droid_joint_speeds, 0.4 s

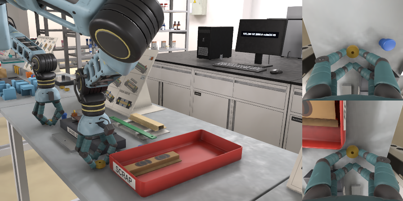R joints 58 59 -109 127 -134 66 80, 275 -194 867, 1 0 -100, -100 0 -1, 23, tips 19 -20 131, 19 19 130, -19 6 127, -19 -6 127. L joints 52 58 -101 125 -133 69 77, 284 189 866, 0 0 -100, 100 0 0, 23, tips 18 19 131, 19 -19 131, -19 -6 127, -19 7 127. Torso joints 832. Base. Camera -53 -843 1232, 60 75 -27, 78 -62 0

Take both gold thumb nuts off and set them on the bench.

[-0.01, 0.00, 0.01, 0.00, 0.00, 0.00, 0.04, 0.76, -0.001, -0.038, 0.010, -0.005, 0.056, 0.018, 0.000, 0.021, 0.006, 0.000, -0.021, 0.006, 0.00, 0.00, -0.01, -0.01, 0.00, -0.01, -0.05, 0.76, 0.000, 0.038, 0.010, -0.003, -0.057, 0.018, 0.000, -0.021, 0.006, 0.000, 0.021, 0.006, 0.000, 0.000, 0.000, 0.000]
